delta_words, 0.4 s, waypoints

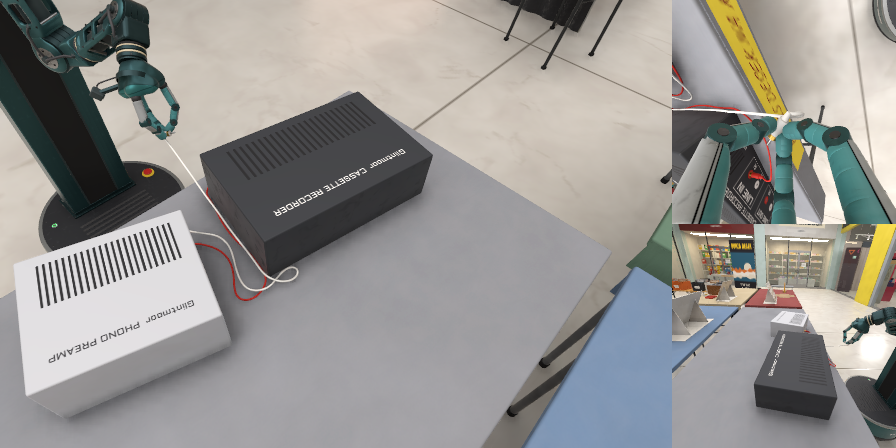R -358 679 785, 29 92 -27, 14 23 96, 5, tips 0 -18 152, 6 4 148, -6 4 149. Base. Camera 1563, 4 79 61, 100 -6 0

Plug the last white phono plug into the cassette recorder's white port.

R left 6 away 6 tipaway 0 open 26t500535477i471483471m528483471 B500500500
